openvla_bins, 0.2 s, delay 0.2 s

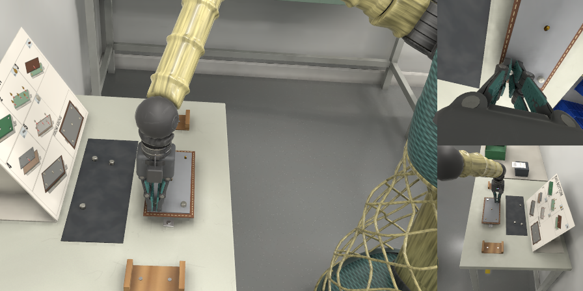R -146 122 1204, -9 78 62, 100 6 8, 8. Base. Camera 918, 9 -77 -63

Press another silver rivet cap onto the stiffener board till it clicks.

128 128 128 128 128 128 1 128 128 128
